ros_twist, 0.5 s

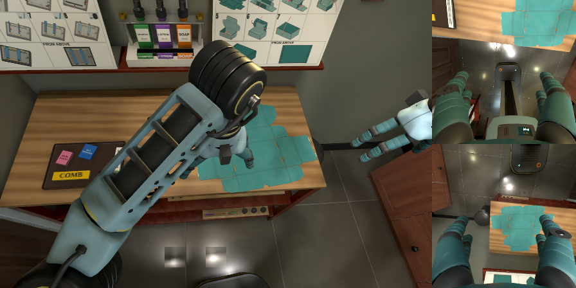R 449 -311 1216, 0 0 -100, 0 100 0, 112, tips 19 -66 131, 19 66 131, -19 66 131, -19 -66 131. L 472 70 1223, 0 0 -100, 0 -100 0, 112, tips 19 66 131, 19 -66 131, -19 -66 131, -19 66 131. Base. Camera 294 128 1637, 45 -14 -88, -19 -98 6

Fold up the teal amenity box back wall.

right_twist: {linear: {x: 0.006, y: -0.004, z: -0.004}, angular: {x: 0.00, y: 0.01, z: 0.00}}
right_gripper: {position: 0.112}
right_thumb: {thumb_x: 0.000, thumb_y: 0.000, thumb_z: 0.000}
right_index: {index_x: 0.000, index_y: 0.000, index_z: 0.000}
right_middle: {middle_x: 0.000, middle_y: 0.000, middle_z: 0.000}
right_ring: {ring_x: 0.000, ring_y: 0.000, ring_z: 0.000}
left_twist: {linear: {x: 0.007, y: -0.004, z: -0.002}, angular: {x: 0.00, y: 0.01, z: 0.00}}
left_gripper: {position: 0.112}
left_thumb: {thumb_x: 0.000, thumb_y: 0.000, thumb_z: 0.000}
left_index: {index_x: 0.000, index_y: 0.000, index_z: 0.000}
left_middle: {middle_x: 0.000, middle_y: 0.000, middle_z: 0.000}
left_ring: {ring_x: 0.000, ring_y: 0.000, ring_z: 0.000}
cmd_vel: {linear: {x: 0.138, y: -0.135}, angular: {z: -0.166}}
